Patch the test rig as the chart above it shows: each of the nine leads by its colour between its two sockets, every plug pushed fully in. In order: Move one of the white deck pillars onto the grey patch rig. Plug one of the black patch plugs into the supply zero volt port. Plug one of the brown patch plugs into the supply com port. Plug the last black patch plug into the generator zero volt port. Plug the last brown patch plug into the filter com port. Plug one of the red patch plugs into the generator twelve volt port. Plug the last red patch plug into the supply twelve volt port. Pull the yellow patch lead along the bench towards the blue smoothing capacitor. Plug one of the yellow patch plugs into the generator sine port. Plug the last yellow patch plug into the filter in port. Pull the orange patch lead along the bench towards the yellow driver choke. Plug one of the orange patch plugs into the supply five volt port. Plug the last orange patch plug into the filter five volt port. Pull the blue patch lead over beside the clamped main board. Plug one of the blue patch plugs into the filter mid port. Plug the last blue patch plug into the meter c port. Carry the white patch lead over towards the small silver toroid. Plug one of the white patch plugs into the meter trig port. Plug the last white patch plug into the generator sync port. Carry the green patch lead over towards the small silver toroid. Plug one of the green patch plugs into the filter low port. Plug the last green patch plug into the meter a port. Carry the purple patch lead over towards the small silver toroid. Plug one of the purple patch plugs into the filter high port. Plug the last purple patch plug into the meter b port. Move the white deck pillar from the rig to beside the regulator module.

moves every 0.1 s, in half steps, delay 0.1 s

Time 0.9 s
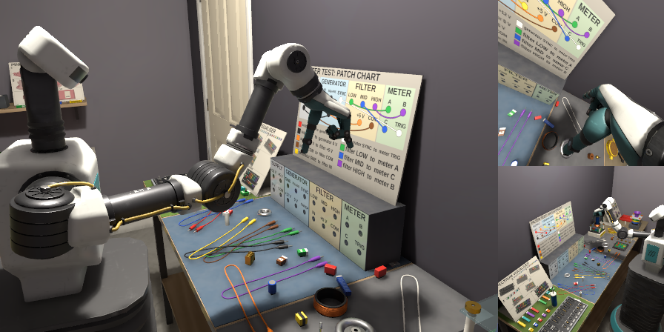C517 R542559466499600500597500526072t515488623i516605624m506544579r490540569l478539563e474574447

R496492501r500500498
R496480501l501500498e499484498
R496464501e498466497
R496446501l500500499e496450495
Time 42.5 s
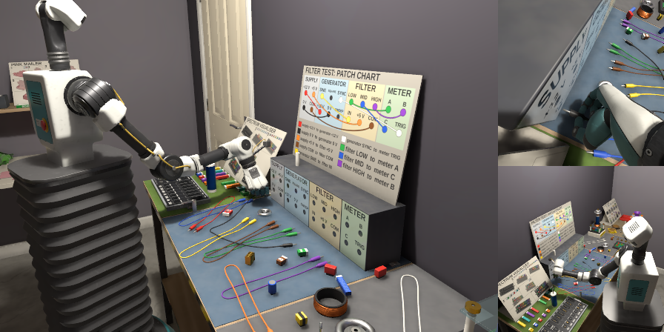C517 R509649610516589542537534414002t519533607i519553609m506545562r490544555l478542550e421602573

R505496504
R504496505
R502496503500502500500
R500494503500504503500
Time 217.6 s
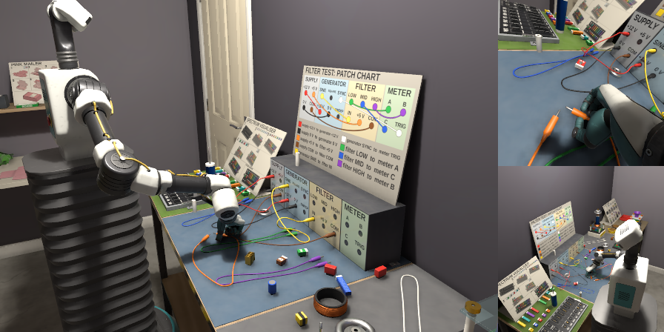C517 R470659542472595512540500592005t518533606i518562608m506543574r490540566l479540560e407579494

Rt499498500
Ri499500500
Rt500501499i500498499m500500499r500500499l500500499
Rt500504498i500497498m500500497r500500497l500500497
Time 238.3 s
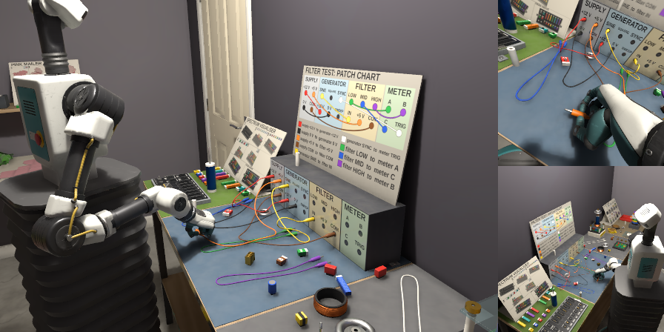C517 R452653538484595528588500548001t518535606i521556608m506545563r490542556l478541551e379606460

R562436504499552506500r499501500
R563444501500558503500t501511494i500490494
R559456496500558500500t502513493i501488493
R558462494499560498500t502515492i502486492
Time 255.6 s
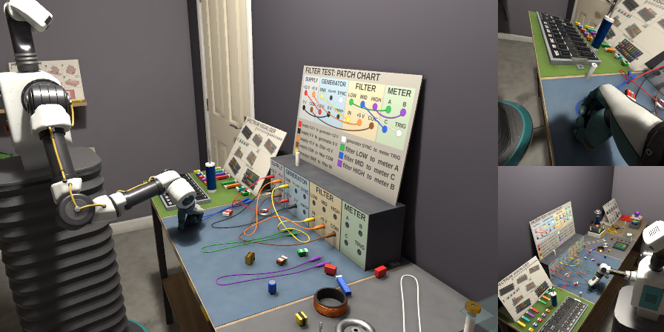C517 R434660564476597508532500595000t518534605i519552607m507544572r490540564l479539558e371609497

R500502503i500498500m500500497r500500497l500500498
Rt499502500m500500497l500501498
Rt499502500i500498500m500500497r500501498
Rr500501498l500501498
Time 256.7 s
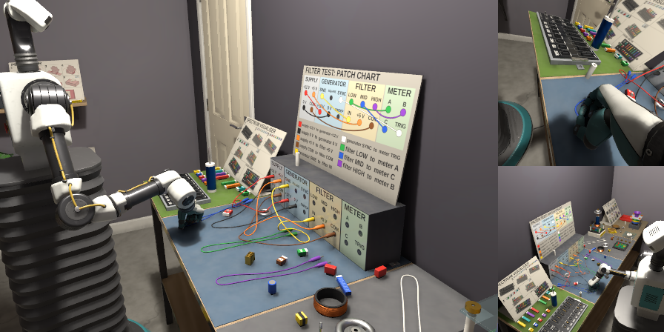C517 R434660564476597508532500595000t518537605i520550607m507544566r490542559l478541554e371609497

Ri500497499
hold
hold
R501490504
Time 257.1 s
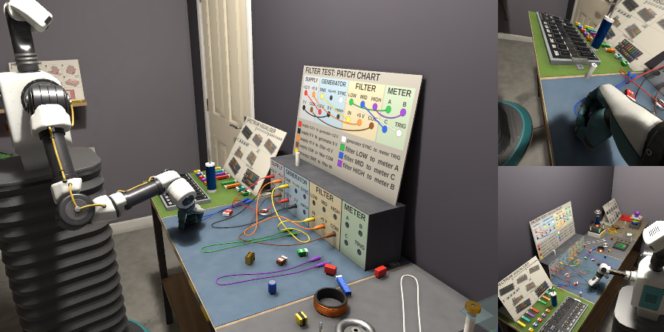C517 R434659564476597508532500595000t518536606i520550607m507544566r490542559l478541554e371609497

R503482508501502504500
R508468514502502506500t499504499
R510456517500502507500t499503499m500500501
R515442524
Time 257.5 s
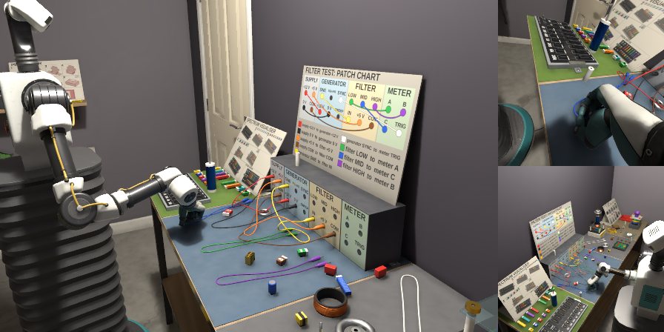C517 R435656565473596509533500594000t518537606i520550608m507544566r490542559l478541554e372609497

R520434530501502504500r500500501l501499501
R530424540502502503500m500500501
R534420547502504503500
R539416553503504500500
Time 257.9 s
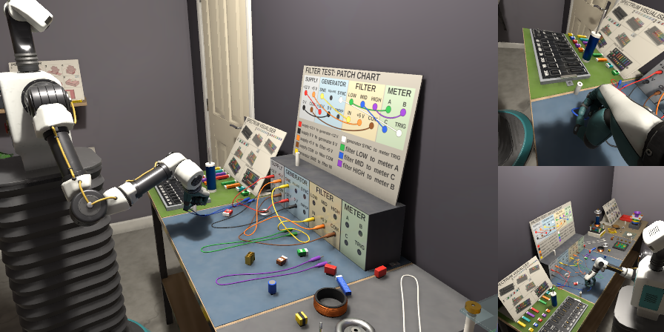C517 R439643571471595510534500594000t518537606i520550608m507544567r490541560l479540555e379608501

R539420553500506500500
R541420552499506498500
R542418551500506500500
R543418548500504500500
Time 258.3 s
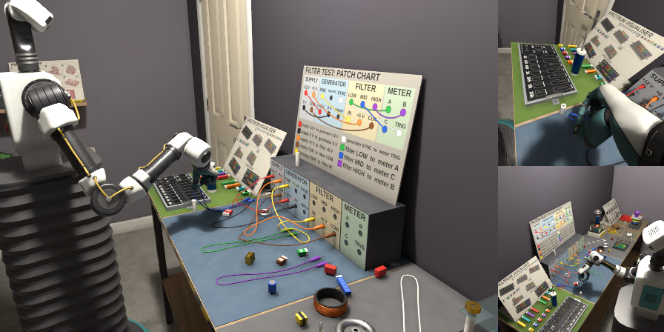C517 R448627582471595512538500593000t518537606i520550608m507544568r490541560l479540555e388608513

R544416547500504500500
R547416543499506498500
R546416538499506498500
R547414537499506498500
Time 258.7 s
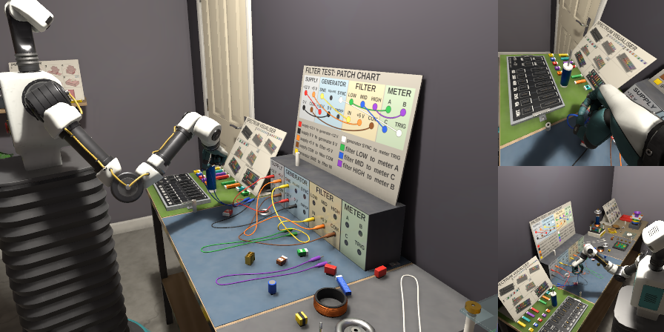C517 R457611590471595513541500591000t518537606i520550608m507544568r490541560l479540555e399603528

R546414536499506498500
R545414534500508500500
R544412532502508499500
R544412529503508500500
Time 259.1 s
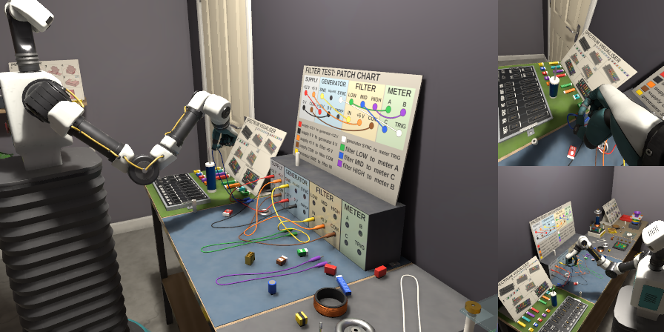C517 R467595597472595514545501589000t518537606i520550608m507544568r490541560l479540555e409594541

R541408529503506500500
R533404525505506504500
R524400519508508507500
R517402513510508510500
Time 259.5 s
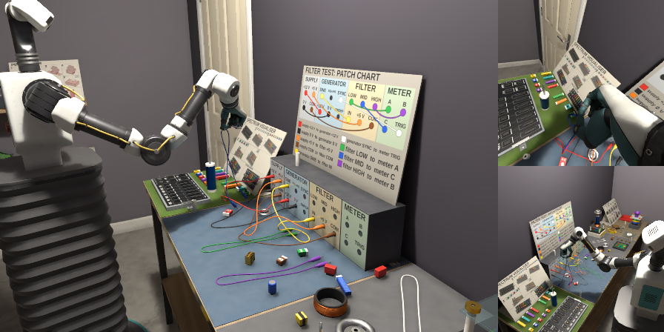C517 R475577603471594518549499587000t518537607i520550608m507544568r490541560l479540555e418580550

R512406509511506512500
R506416505511504512500
R502430503508504511500
R501448502506504508500
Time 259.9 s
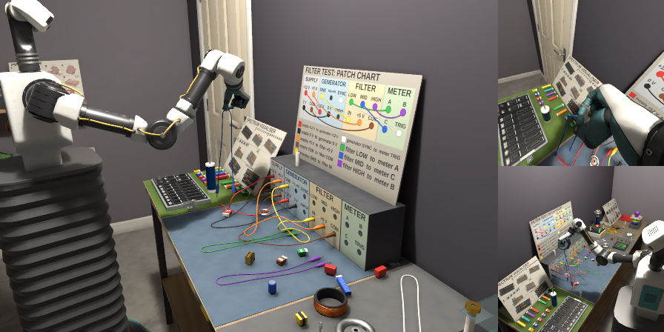C517 R478560605464590525553497585000t518537607i520550608m507544568r490541560l479540555e424568552

R500460503504502505500
R497478502502502503500
R497488502
hold
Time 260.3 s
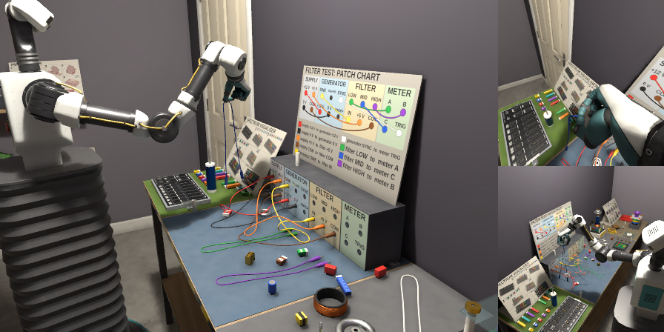C517 R478553605461588528554497584000t518537607i520550608m507544568r490541560l479540555e426562553

hold
hold
hold
hold
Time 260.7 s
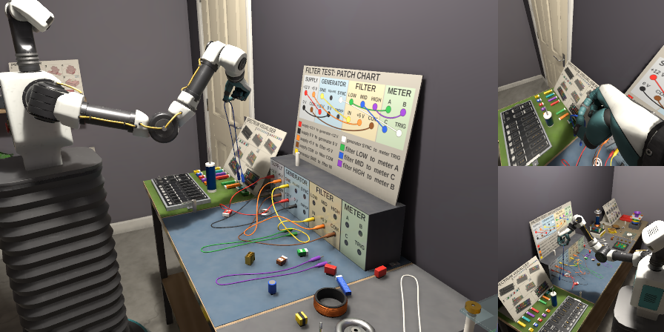C517 R478553605461588528554497584000t518537607i520550608m507544568r490541560l479540555e426562553

hold
R494496499
hold
hold
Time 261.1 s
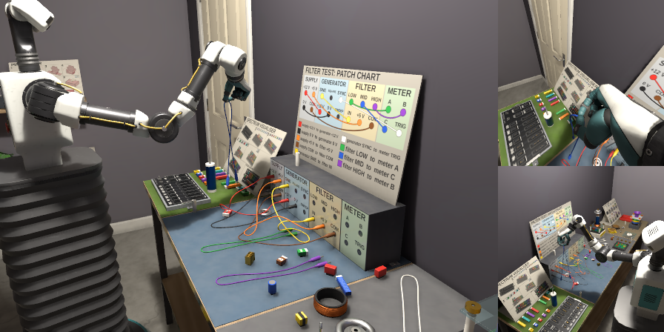C517 R478553605461588528554497584000t518537607i520550608m507544568r490541560l479540555e426562553

hold
hold
hold
hold
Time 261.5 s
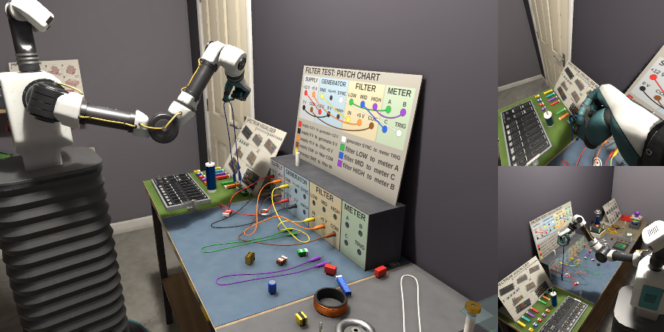C517 R478553605461588528554497584000t518537607i520550608m507544568r490541560l479540555e426562552

hold
hold
hold
hold
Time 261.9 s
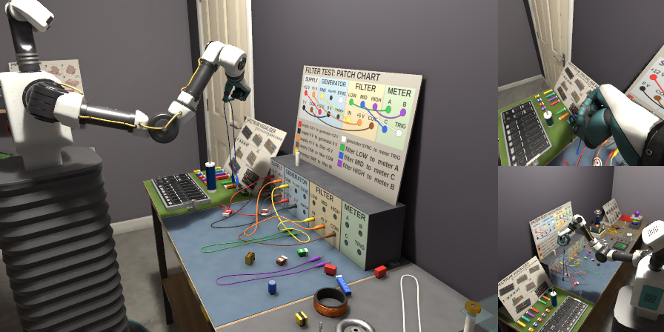C517 R478553605461588528554497584000t518537607i520550608m507544568r490541560l479540555e426562552

hold
hold
hold
hold
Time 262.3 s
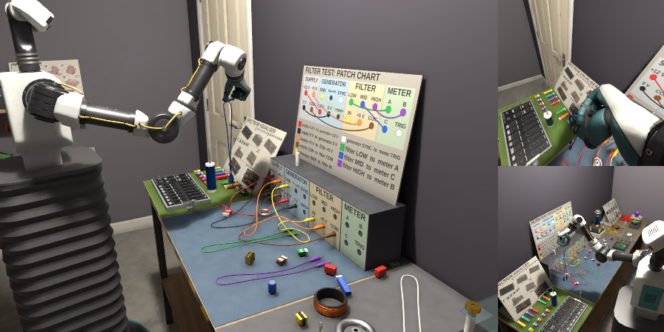C517 R478553605461588528554497584000t518537607i520550608m507544568r490541560l479540555e426562552

hold
hold
hold
hold
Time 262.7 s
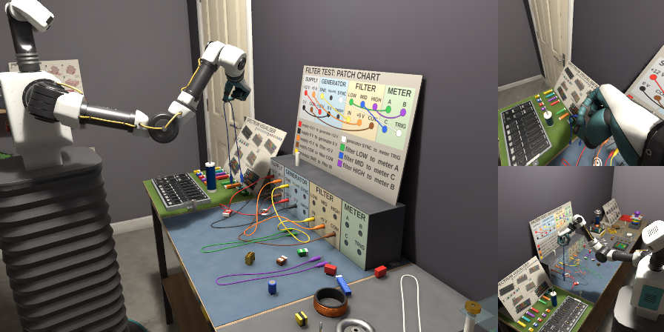C517 R478553605461588528554497584000t518537607i520550608m507544568r490541560l479540555e426562552

hold
hold
hold
hold
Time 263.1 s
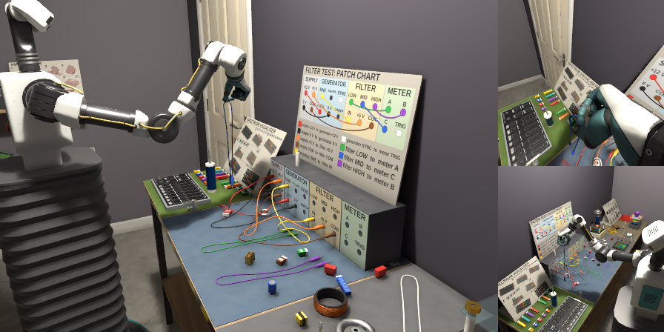C517 R478553605461588528554497584000t518537607i520550608m507544568r490541560l479540555e426562552

hold
hold
hold
hold
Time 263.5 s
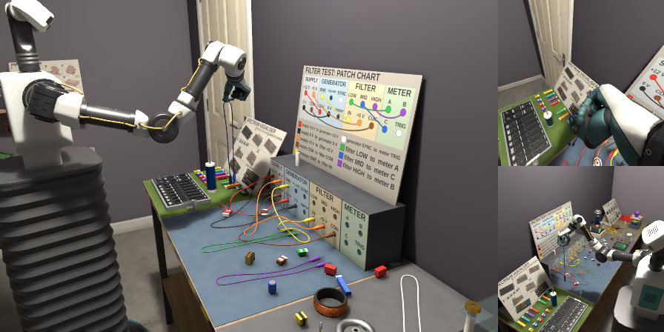C517 R478553605461588528554497584000t518537607i520550608m507544568r490541560l479540555e426562552

hold
hold
hold
hold
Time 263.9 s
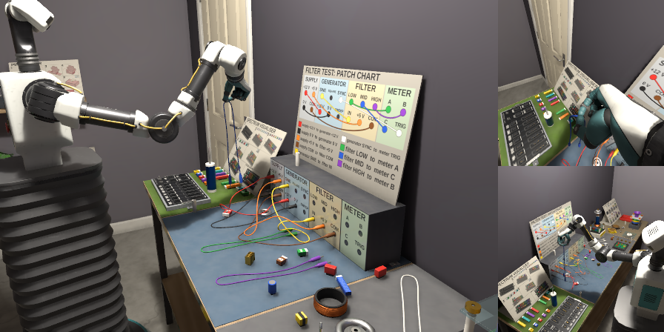C517 R478553605461588528554497584000t518537607i520550608m507544568r490541560l479540555e426562552

hold
hold
hold
hold
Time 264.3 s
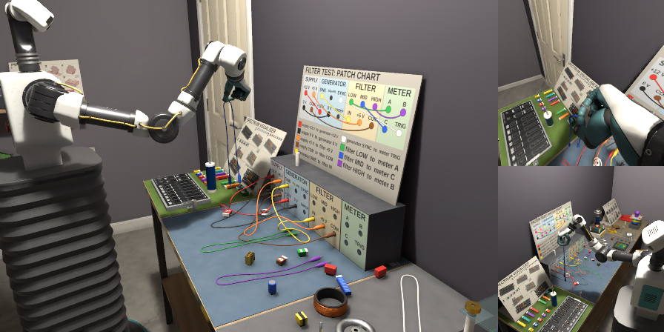C517 R478553605461588528554497584000t518537607i520550608m507544568r490541560l479540555e426562552

hold
hold
hold
hold
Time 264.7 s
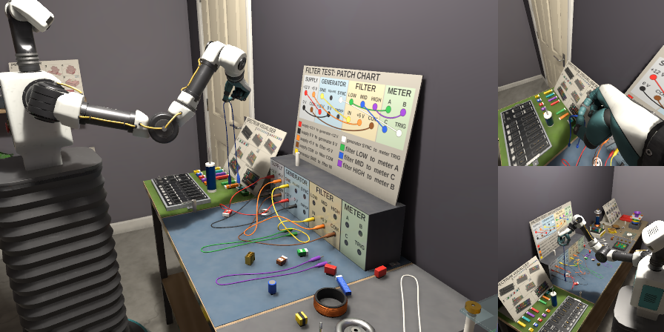C517 R478553605461588528554497584000t518537607i520550608m507544568r490541560l479540555e426562552

hold
hold
hold
hold
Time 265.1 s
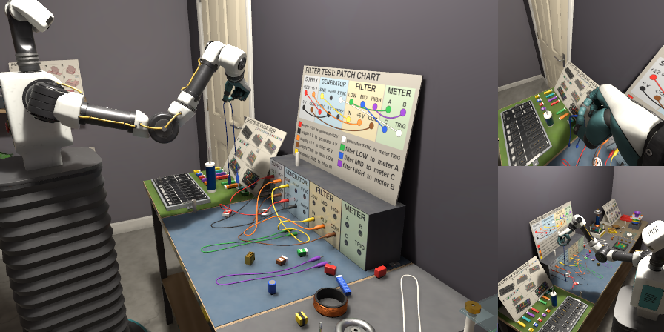C517 R478553605461588528554497584000t518537607i520550608m507544568r490541560l479540555e426562552

hold
hold
hold
hold
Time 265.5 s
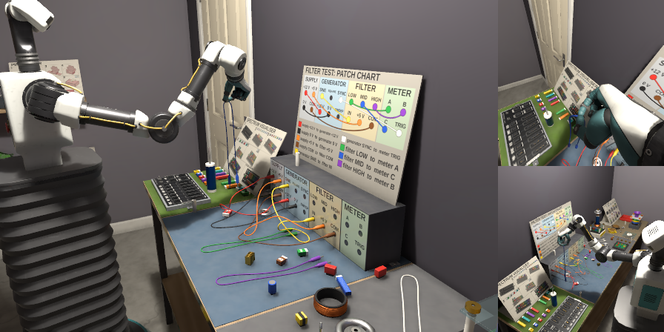C517 R478553605461588528554497584000t518537607i520550608m507544568r490541560l479540555e426562552

hold
R492498493499500498500
R490498483499500496500
R486498468498500494500
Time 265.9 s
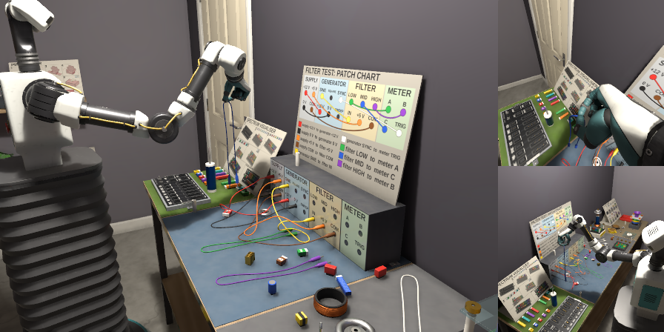C517 R478553604462588528554497584000t518537607i520550608m507544568r490541560l479540555e426563552

R485498456500502493500
R480496445499504488500
R477498435498506487500
R473504423493506488500
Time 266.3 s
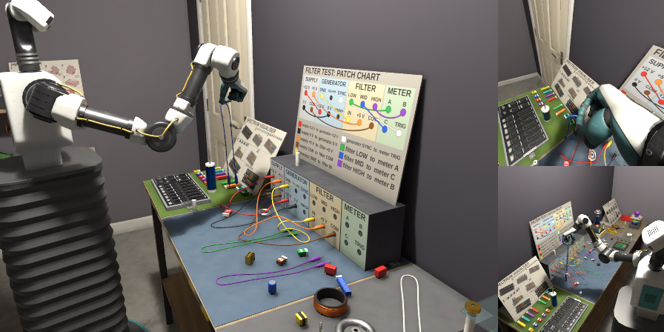C517 R475554595468591528556494583000t518537607i520550608m507544568r490542560l479540555e425568544

R470510415490510490500
R469520414490514493500
R469528414489516496500t500504499
R469540418490516500500t500504498
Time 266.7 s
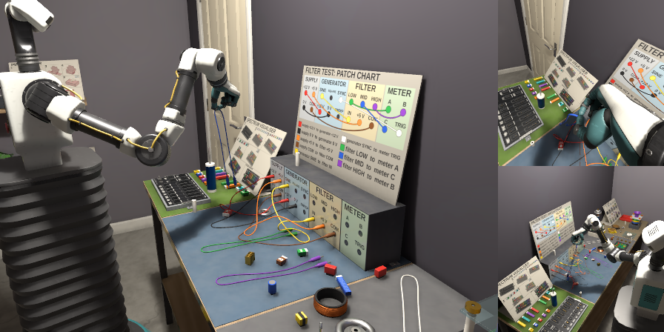C517 R470557578477594525562495578000t518537607i520550608m507544568r490542560l479540555e423574526

R471546424492514503500i501496497m500500499r499500499l500501499
R470556430492506506500
R469560438492498506500
R466568448492486506500i499497498
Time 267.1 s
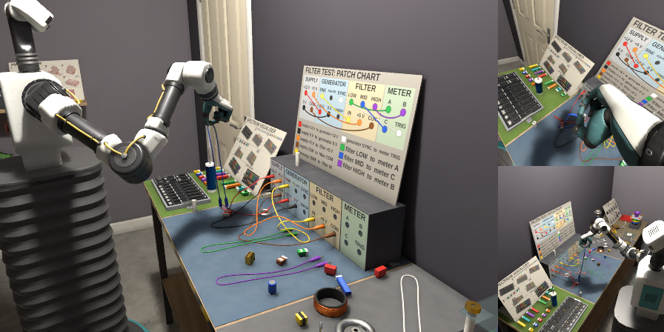C517 R465568562477595520567501574000t519537607i520550608m507544567r490541559l479541554e415574497

R468572457494478505500
R468578464495470504500i500496497
R469580465498466504500
R469582468501464504500
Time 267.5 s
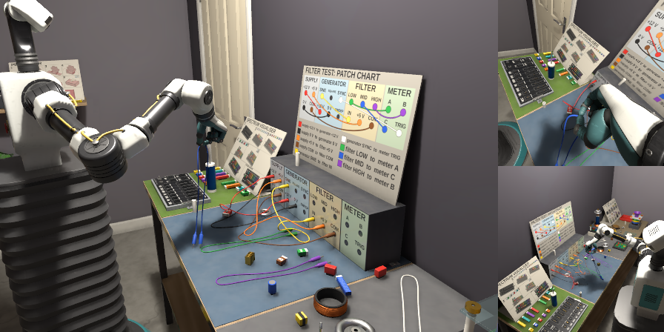C517 R458583553471595512555506584000t518537607i519550608m507544567r490541559l479541554e406564476

R469582468502464503500
R469582468503464500500
R467584469502466499500
R467582475500470497500t500503499i501497498
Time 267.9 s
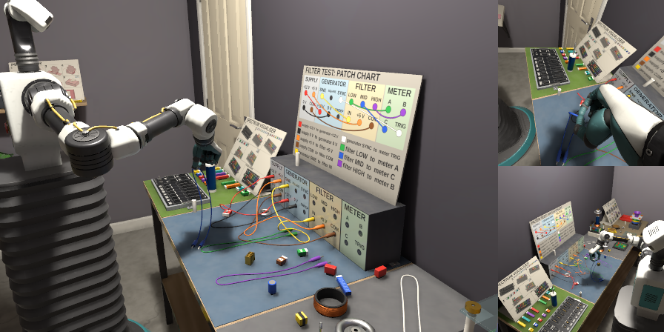C517 R452600546467594506532505594000t518537607i519550608m507544567r490541559l479541554e401557470

R464584485500474497500m500500501
R461580501500484497500r500500501l500499501
R461580521500494497500
R462570543503506498500
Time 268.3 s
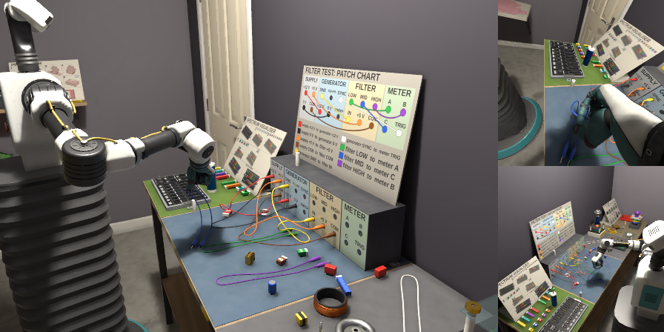C517 R445617544468595502518504598000t518537607i520550608m507544567r490541560l478540554e397563469

R464562559504514499500
R464558569504522499500
R466554572503524498500
R466552572502526499500
